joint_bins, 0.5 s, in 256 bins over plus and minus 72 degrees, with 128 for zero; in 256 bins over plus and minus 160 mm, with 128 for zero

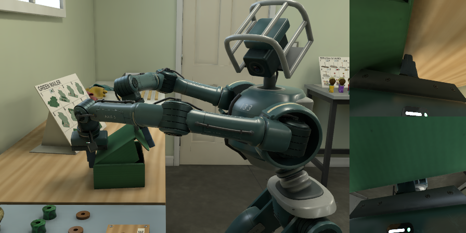R joints 105 15 -93 80 125 -103 66, 410 -28 113, -38 -1 -92, 3 -100 0, 0. L joints 100 -3 -112 36 130 -74 124, 605 -40 42, -1 -34 -94, 100 1 -1, 0. Torso joints 270. Base. Camera 462 1113 481, -11 -97 -23, -99 11 2

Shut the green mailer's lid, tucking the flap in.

135 130 126 133 113 138 127 1 127 127 128 127 128 128 127 1 128 128 128 128
